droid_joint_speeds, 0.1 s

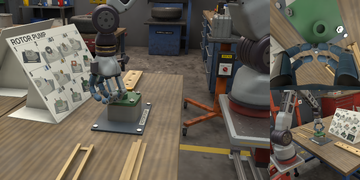R joints -19 26 113 0 40 -127, 779 164 78, 1 0 -100, -83 55 -1, 14, tips 19 -15 130, 18 15 130, -18 13 130, -18 -14 129. Torso joints 344. Base. Camera 554 924 405, 16 -92 -34, -98 -18 1

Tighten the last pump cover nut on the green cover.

[-0.02, -0.05, 0.08, 0.04, -0.05, -1.86, 0.89, 0.000, 0.000, 0.000, 0.000, 0.000, 0.000, 0.000, 0.000, 0.000, 0.000, -0.010, 0.006, 0.000, 0.000, 0.000, 0.00]
